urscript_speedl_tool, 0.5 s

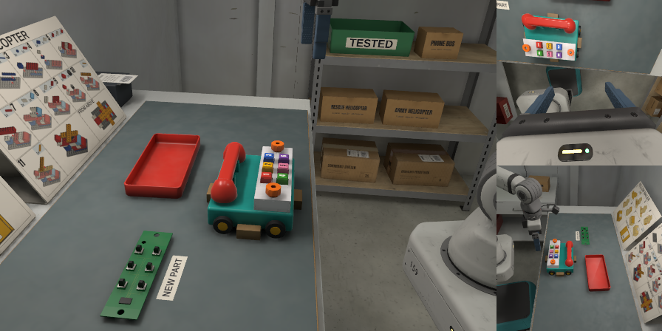R 120 181 769, 0 100 0, -8 0 100, 99. Camera 464, 1 49 87, 100 -2 0

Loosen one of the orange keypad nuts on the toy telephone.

speedl(in_tool([0.111, -0.175, 0.001, -0.01, -0.02, 0.30]), a=5)
rq_move(170)
